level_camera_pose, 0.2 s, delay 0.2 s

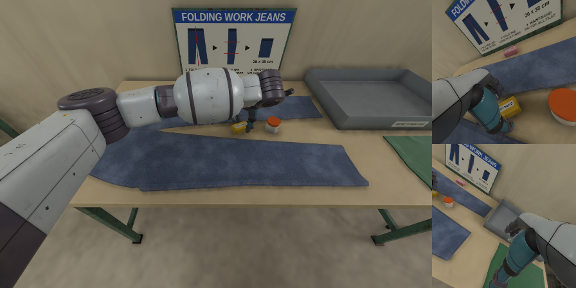R 651 213 280, 0 100 0, 0 0 100, 119, tips 21 -14 152, 30 130 154, 6 130 155. L 112 467 532, 1 100 0, 47 0 -88, 61, tips 21 -17 153, 29 -98 155, 6 -99 154. Base. Head 0 49. Camera 1312, 0 75 66, 100 0 0
R663553320500600500500500600119t500500500i500500500m500500500 L528617383501600500547500412061t500500500i500500500m500500500 B500500500 E500500

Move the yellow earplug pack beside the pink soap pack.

L528620383501600500547500412060t500499500m500501500
